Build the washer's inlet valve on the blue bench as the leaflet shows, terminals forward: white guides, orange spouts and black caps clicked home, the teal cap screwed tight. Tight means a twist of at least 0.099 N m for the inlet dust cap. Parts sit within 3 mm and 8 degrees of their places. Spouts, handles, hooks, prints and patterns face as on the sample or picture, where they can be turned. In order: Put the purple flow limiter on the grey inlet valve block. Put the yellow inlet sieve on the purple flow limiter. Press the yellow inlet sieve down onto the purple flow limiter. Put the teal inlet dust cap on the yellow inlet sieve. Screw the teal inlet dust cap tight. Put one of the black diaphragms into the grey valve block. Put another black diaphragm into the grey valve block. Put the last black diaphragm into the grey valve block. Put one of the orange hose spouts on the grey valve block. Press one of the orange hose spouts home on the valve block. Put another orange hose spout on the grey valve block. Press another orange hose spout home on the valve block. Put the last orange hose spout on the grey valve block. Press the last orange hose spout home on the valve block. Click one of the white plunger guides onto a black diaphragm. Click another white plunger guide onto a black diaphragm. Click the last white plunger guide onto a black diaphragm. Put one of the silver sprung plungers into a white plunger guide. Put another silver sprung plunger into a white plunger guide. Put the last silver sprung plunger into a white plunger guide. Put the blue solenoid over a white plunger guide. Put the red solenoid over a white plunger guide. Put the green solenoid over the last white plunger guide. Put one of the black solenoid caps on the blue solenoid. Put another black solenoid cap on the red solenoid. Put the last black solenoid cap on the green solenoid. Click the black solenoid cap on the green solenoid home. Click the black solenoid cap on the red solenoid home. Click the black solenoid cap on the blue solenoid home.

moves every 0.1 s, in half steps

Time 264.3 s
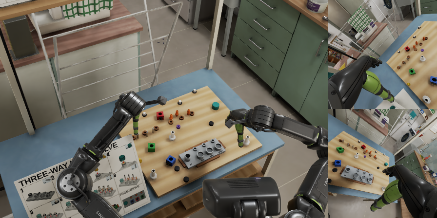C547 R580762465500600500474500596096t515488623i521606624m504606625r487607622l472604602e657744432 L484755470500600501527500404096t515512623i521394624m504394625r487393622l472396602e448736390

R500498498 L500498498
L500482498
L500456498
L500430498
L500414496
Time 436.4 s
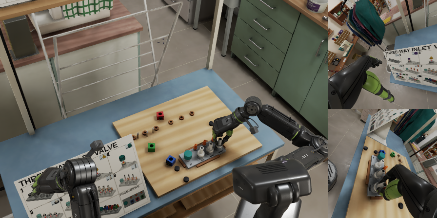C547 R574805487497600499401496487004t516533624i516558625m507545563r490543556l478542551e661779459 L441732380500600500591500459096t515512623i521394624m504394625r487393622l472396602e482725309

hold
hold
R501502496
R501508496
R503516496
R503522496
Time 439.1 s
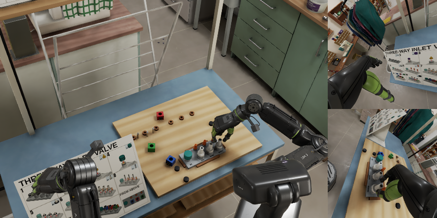C547 R574799487496600499401496487013t515527625i515566626m506543573r490540566l478539559e661778460 L441732380500600500591500459096t515512623i521394624m504394625r487393622l472396602e482725309

R490432500e477486532
R473446503500494500500
R452464506500490500500t500502500i500498500
R429488510500484500500t501506499i501494499m500500499r500500499
R408508512500480500500t500501500i500499500m499500500r500500501
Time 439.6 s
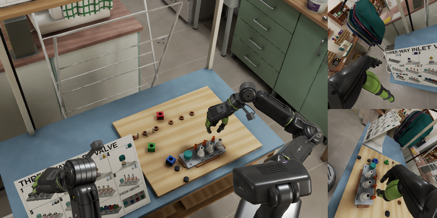C547 R564788489496600499402496480010t515529625i515564626m507543574r490540566l478539559e652771472 L441732380500600500591500459096t515512623i521394624m504394625r487393622l472396602e482725309

R397518514500478500500t500501500i500499500r500500501
R393522515500478502500i499501500m500500501
R393522515500478502500
R393522515500478502500
R393522515500478502500
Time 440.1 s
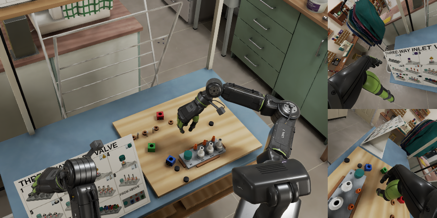C547 R535794493496600497408496460009t515530625i515563625m506543574r490540567l478539559e629758487 L440732381500600500591500459096t515512623i521394624m504394625r487393622l472396602e482725309

R393522515502478502500e388460530
R392522517501478504500e383464521
R394520517501478504500r500500499
R394522517500478502500
R395522515500478502500
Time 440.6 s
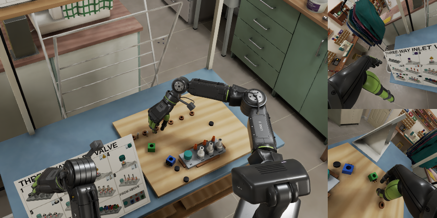C547 R506800498496600496419494442009t515530625i515563625m506543574r490540566l478539559e596751492 L440732381500600500591500459096t515512623i521394624m504394625r487393622l472396602e482725308

R403518513502480502500
R418516510502484502500
R443510507502490502500
R467504503502494502500
R487498501
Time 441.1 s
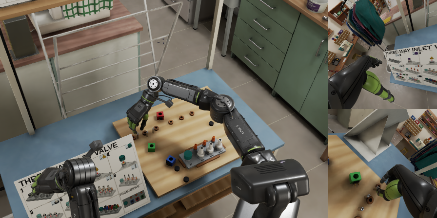C547 R486804501495600495427493432009t515530625i515563625m506543574r490540566l478539559e569754486 L440732381500600500591500459096t515512623i521394624m504394625r487393622l472396602e482725308

R498498498500498500500
hold
hold
R500500498
R500506498
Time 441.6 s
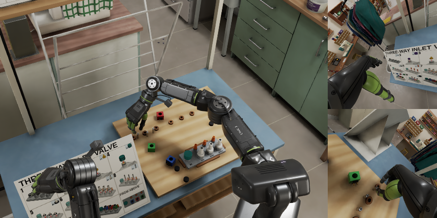C547 R486805501495600495428493431009t515530625i515563625m506543574r490540566l478539559e568755485 L440732381500600500591500459096t515512623i521394624m504394625r487393622l472396602e482725308

R503512496
R503518495e496506499
R503520496e496504497
R503518496t500506500i501496500
R501514496
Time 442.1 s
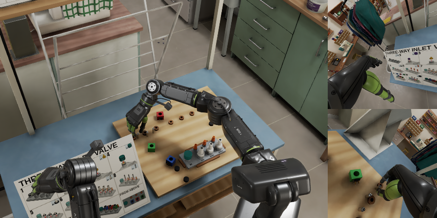C547 R486810501495600495428493431007t515531625i515563625m506543574r490540566l478539559e568756485 L441732381500600501591500459096t515512623i521394624m504394625r487393622l472396602e482724308

R503510496t500506500i501495500
Rt499505500i500496500
R502498498t500505500i500496500
hold
Rt501504498i501496498m500500499
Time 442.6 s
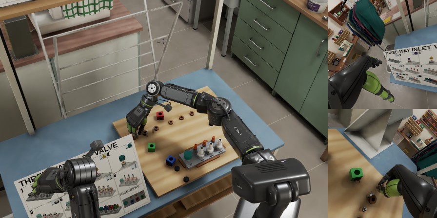C547 R486811501495600495428493431000t515538625i516558626m506543574r490540566l478539559e567757485 L441732381500600500591500459096t515512623i521394624m504394625r487393622l472396602e482725308

Rt501506497i501493497m500500497r500500497l501501498
hold
Rt500508498i501493499m500500497r500500497l501500497
Rm500500497r500500497l500500498
Ri501492498m500500497l500500498
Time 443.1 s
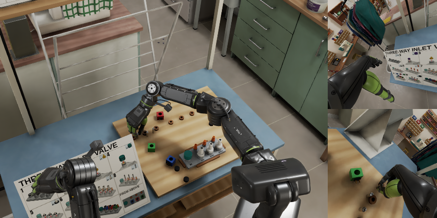C547 R486811501495600495428493431000t515538624i516557626m507544571r490540563l479539557e567757485 L440732381500600500591500459096t515512623i521394624m504394625r487393622l472396602e482725308

Rt501508498m500500497r500500497l500500498
Rm500500497l500501498
R501490496m500500497r500501498l500501498
R503478496
R512464492500502500500t501509497m500501498r500501499l500501499
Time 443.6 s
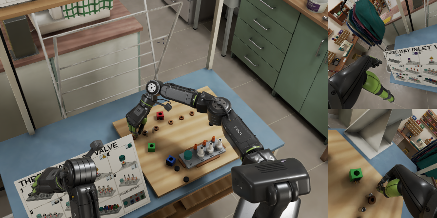C547 R486810501495600495428493431000t515538625i516556626m507544566r490541559l478541553e568756485 L440732381500600500591500459096t515512623i521394624m504394625r487393622l472396602e482725308

R525456489500504500500
R547452481500508500500r499501499
R567456473500512500500e599472524
R586462467500516500500e620478521
R600470461500518500500e626488514
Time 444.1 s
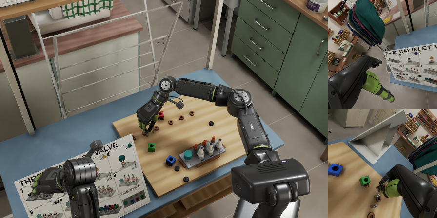C547 R497800497495600496423493437000t515538625i516557626m507545565r490542558l478541553e590750491 L440732381500600500591500459096t515512623i521394624m504394625r487393622l472396602e482725308

R603472458498518500500
R603472454498518498500
R603472456498518498500
R603472458500518498500
R603472458500516498500
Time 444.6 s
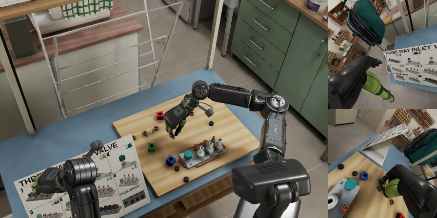C547 R528792486494600496412493453000t515538625i516557626m507545565r490542558l478541553e623755489 L441732381500600500591500459096t515512623i521394624m504394625r487393622l472396602e482725308

R603474458498516498500
R596480462498516498500
R585488466498514498500e568550459
R563498472500510498500
R542508482500506498500
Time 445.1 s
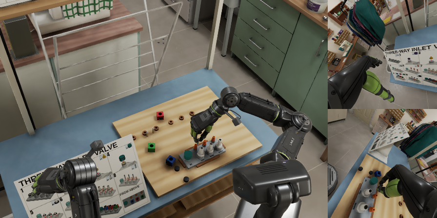C547 R551789477494600497406493466000t515538625i516557626m507545565r490542558l478541553e644768478 L441732380500600500591500459096t515512623i521394624m504394625r487393622l472396602e482725309

R522512490
R507512495
R501508496
hold
R500498498500502500500
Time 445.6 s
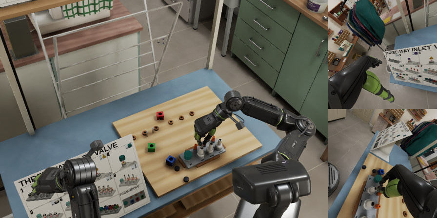C547 R554792476495600497406494467000t515538625i516557626m507545565r490542558l478541553e647770476 L440732381500600500591500459096t515512623i521394624m504394625r487393622l472396602e482725309

R502496498
R502496498500500500500
hold
hold
R501498496
R503500496
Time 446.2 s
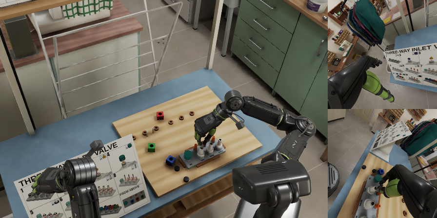C547 R554792476495600496406494467000t515538625i516557626m507545565r490542558l478541553e647770476 L441732381500600500591500459096t515512623i521394624m504394625r487393622l472396602e482725309

R505504497500500502500
R505508497
R503514496
R503518496
R501516496
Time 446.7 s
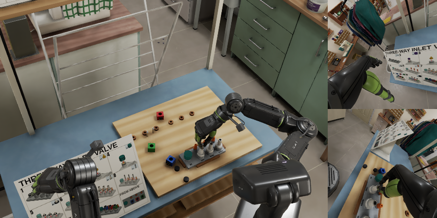C547 R554795476494600496406493467000t515538625i516557626m507545565r490542558l478541553e649770474 L441732381500600500591500459096t515512623i521394624m504394625r487393622l472396602e482725309

R500514498
hold
hold
hold
R501498496t501504499i501496499
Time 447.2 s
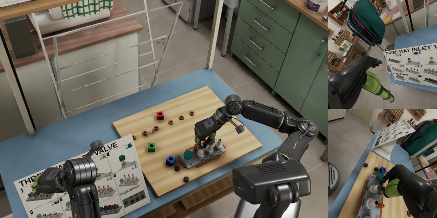C547 R554797476494600496406493467000t515538625i516557626m507545565r490542558l478541553e649771474 L441732381500600500591500459096t515512623i521394624m504394625r487393622l472396602e482725309

Rt500501500i500499500
Rt500498500i500502500
Rt500496500i499504500
Rt500493499i499506499m500500502r500500502l500500501
Rr500499504l500500503
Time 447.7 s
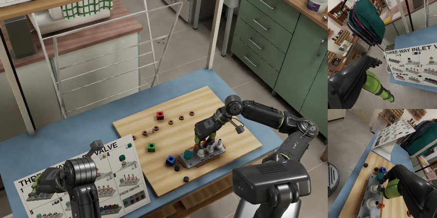C547 R554798475494600496406493467002t515535625i516560626m507545565r490542558l478541553e649771474 L441732381500600500591500459096t515512623i521394624m504394625r487393622l472396602e482725309

R500492498t500497500i500502500m500498505r500500504l501498505
R496484501m500498505r500500504l501498504
R482478507500504500500m500500503l500500502
R467478514500506500500t500499500i500501500m500500502r500500502l500500502
R444486525502510500500i500501500m500500502r500500502
